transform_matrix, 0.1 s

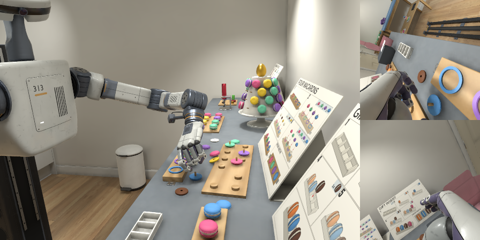R 350 -447 346, 62 73 -31, 77 -63 7, 96, tips 15 -12 123, 21 106 124, 4 106 125, -13 107 122, -28 104 102. L 568 49 37, 35 -11 -93, 31 95 0, 31, tips 16 -15 107, 16 -79 108, 6 -44 74, -10 -41 66, -21 -39 60. Base. Camera 725 -673 377, -26 94 -24, 97 25 -7
right matrix: 0.145 0.775 0.615 0.350 0.282 -0.628 0.725 -0.447 0.948 0.068 -0.310 0.346; gripper: 0.096; thumb: 0.015 -0.012 0.123; index: 0.021 0.106 0.124; middle: 0.004 0.106 0.125; ring: -0.013 0.107 0.122; little: -0.028 0.104 0.102
left matrix: -0.884 0.310 0.351 0.568 0.289 0.951 -0.112 0.049 -0.368 0.002 -0.930 0.037; gripper: 0.031; thumb: 0.016 -0.015 0.107; index: 0.016 -0.079 0.108; middle: 0.006 -0.044 0.074; ring: -0.010 -0.041 0.066; little: -0.021 -0.039 0.060
base: 0.000 0.000 0.000

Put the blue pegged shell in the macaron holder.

right matrix: 0.146 0.775 0.615 0.351 0.282 -0.628 0.725 -0.447 0.948 0.068 -0.310 0.346
left matrix: -0.883 0.310 0.351 0.568 0.290 0.951 -0.110 0.047 -0.368 0.005 -0.930 0.015
